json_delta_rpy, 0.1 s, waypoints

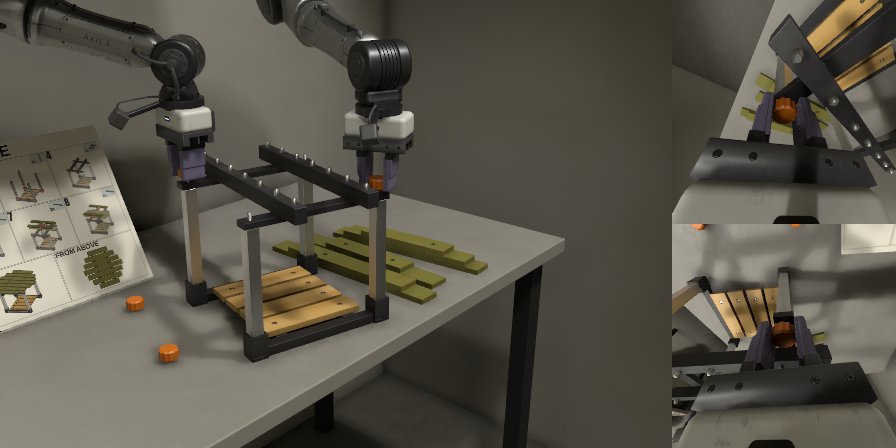R -94 99 976, 0 0 -100, -99 -13 0, 27. L 115 327 976, 0 0 -100, -78 -62 0, 26. Base. Camera 1052 -291 1317, -81 47 -35, 50 86 -1

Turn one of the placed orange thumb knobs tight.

{"right": {"position": {"x": -0.6, "y": 0.6, "z": -1.9}, "rotation": {"roll": -0.4, "pitch": -0.2, "yaw": -31.0}, "grip": 0.19}, "left": {"position": {"x": -0.5, "y": 2.0, "z": -2.0}, "rotation": {"roll": 0.0, "pitch": 0.0, "yaw": -30.5}, "grip": 0.20}, "base": {"forward": 0.5, "left": -0.1, "turn_left": 0.0}}
